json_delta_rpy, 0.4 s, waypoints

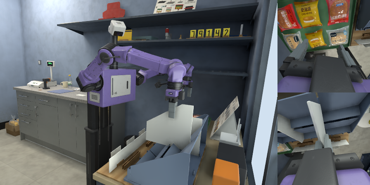R 619 -165 1125, 0 0 -100, 17 -99 0, 8. L 440 400 1112, -1 0 -100, -17 -99 0, 94. Base. Camera 964 -866 1359, -61 78 -17, 78 62 3

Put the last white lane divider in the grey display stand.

{"right": {"position": {"x": 20.7, "y": 3.5, "z": -54.1}, "grip": 0.00}, "left": {"position": {"x": 0.2, "y": 0.1, "z": -0.2}, "rotation": {"roll": 0.0, "pitch": 0.0, "yaw": 0.1}}, "base": {"forward": 0.1, "left": 0.0, "turn_left": 0.0}}
